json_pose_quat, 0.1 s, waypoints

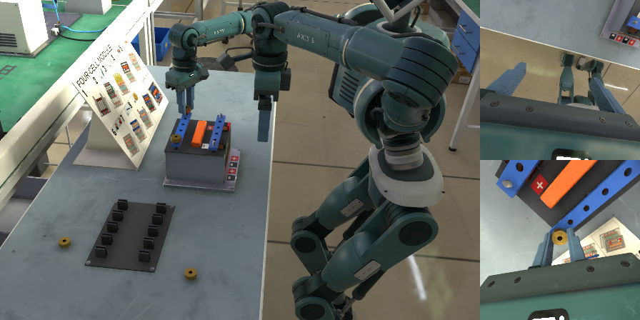R 551 -91 158, -1 1 -100, 53 85 0, 24. L 328 257 330, 0 0 -100, 0 -100 0, 110. Base. Camera 336 1124 824, 4 -82 -57, -100 -7 4
{"right": {"position": [0.551, -0.091, 0.158], "rotation": [0.006, -0.274, -0.962, -0.003], "gripper": 0.024}, "left": {"position": [0.328, 0.257, 0.330], "rotation": [0.000, 1.000, 0.001, 0.000], "gripper": 0.110}, "base": [0.000, 0.000, 0.000]}

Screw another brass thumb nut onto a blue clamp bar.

{"right": {"position": [0.551, -0.091, 0.156], "rotation": [0.006, -0.275, -0.961, -0.005], "gripper": 0.000}, "base": [0.000, 0.000, -0.001]}
